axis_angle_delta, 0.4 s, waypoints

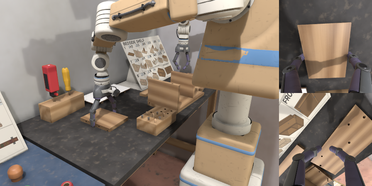R 424 -535 92, 0 0 -100, -75 -66 0, 20, tips 0 -19 146, 0 18 147. L 466 143 16, 0 0 -100, 1 100 0, 112, tips 0 65 146, 0 -63 147. Base. Camera -103 732 430, 52 -78 -36, -83 -56 0

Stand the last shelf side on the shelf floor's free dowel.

right position: 0.4 12.8 5.7; rotation: 0.73 -0.37 0.57 16.6; gripper: 4.2; thumb: 0.0 -1.1 0.1; index: 0.0 1.1 0.0
left position: -0.8 -3.3 6.5; rotation: -0.89 0.25 -0.38 9.3; gripper: 9.7; thumb: 0.0 -1.7 0.2; index: 0.0 2.7 0.2
